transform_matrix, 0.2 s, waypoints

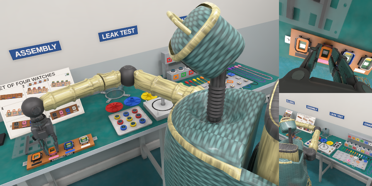R 724 221 823, 1 -1 -100, -49 -87 0, 33. Base. Camera -86 484 1459, 56 -67 -49, -80 -59 -11
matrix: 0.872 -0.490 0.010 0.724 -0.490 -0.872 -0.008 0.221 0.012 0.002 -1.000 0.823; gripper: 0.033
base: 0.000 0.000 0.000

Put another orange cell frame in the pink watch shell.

matrix: 0.876 -0.482 -0.001 0.724 -0.482 -0.876 -0.011 0.221 0.004 0.010 -1.000 0.824; gripper: 0.043
